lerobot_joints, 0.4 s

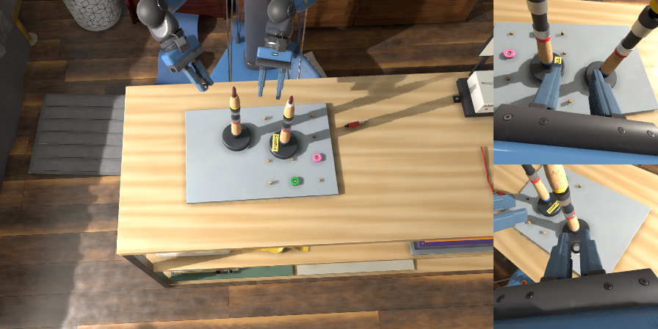R joints 23 -8 123 42 -91 125, 468 -216 223, 55 50 -67, 68 -74 0, 16. L joints -45 -9 109 -33 -54 -140, 470 -41 161, 80 -18 -57, -23 -97 0, 40. Torso joints 770. Base. Camera 1129 -135 1290, -37 2 -93, 5 100 0
{"right_j1.pos": 22.8, "right_j2.pos": -8.0, "right_j3.pos": 123.5, "right_j4.pos": 42.4, "right_j5.pos": -90.5, "right_j6.pos": 124.7, "right_grip.pos": 17, "left_j1.pos": -45.4, "left_j2.pos": -8.5, "left_j3.pos": 108.5, "left_j4.pos": -32.7, "left_j5.pos": -54.4, "left_j6.pos": -139.7, "left_grip.pos": 42, "t1.pos": 770.2, "forward.pos": 0.0, "left.pos": 0.0, "turn_left.pos": 0.0}

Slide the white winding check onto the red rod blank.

{"right_j1.pos": 15.0, "right_j2.pos": -2.2, "right_j3.pos": 133.9, "right_j4.pos": 37.9, "right_j5.pos": -96.0, "right_j6.pos": 142.4, "right_grip.pos": 0, "left_j1.pos": -45.4, "left_j2.pos": -8.5, "left_j3.pos": 108.6, "left_j4.pos": -32.7, "left_j5.pos": -54.4, "left_j6.pos": -139.7, "left_grip.pos": 42, "t1.pos": 770.2, "forward.pos": 0.0, "left.pos": 0.0, "turn_left.pos": 0.0}
